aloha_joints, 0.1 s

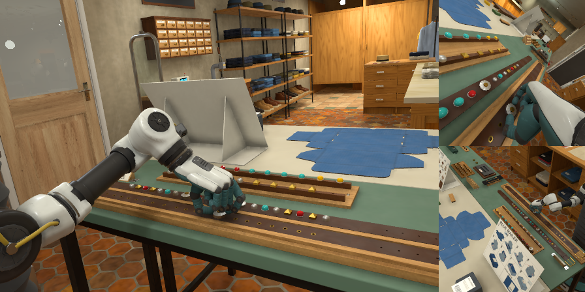R joints 5 3 101 -34 -91 67, 406 -354 21, 2 -5 -100, 30 -95 5, 13, tips 17 27 107, 18 65 108, 7 45 63, -10 42 56, -22 42 51. Torso joints 418. Base. Camera -107 -703 343, 81 53 -27, 52 -85 -10
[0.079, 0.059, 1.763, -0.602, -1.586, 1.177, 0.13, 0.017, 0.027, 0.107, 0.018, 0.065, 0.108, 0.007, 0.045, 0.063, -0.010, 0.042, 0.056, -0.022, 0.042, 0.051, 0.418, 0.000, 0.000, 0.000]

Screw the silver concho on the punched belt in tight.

[0.233, 0.019, 1.560, -0.700, -1.837, 1.542, 0.00, 0.017, 0.031, 0.105, 0.019, 0.059, 0.106, 0.007, 0.045, 0.063, -0.011, 0.042, 0.056, -0.021, 0.041, 0.051, 0.418, 0.000, 0.000, 0.000]
